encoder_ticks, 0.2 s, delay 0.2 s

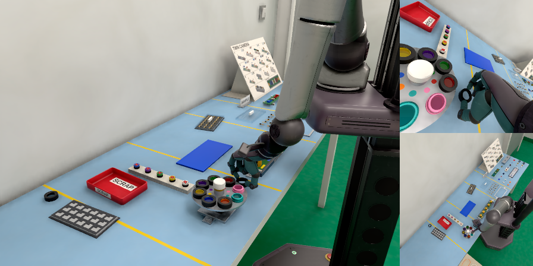R joints -68 54 -9 124 115 -33 -8, 309 185 27, 3 -3 -100, 71 -71 4, 17, tips 17 24 107, 17 68 108, 6 44 69, -10 40 61, -21 40 56. Torso joints 756. Base. Camera 278 955 517, 18 -90 -41, -98 -19 0
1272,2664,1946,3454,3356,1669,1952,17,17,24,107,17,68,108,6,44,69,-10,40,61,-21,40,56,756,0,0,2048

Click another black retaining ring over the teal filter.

1311,2476,1958,3515,3348,1615,1784,3,18,32,104,19,59,104,6,45,66,-10,41,59,-21,41,53,756,0,0,2048
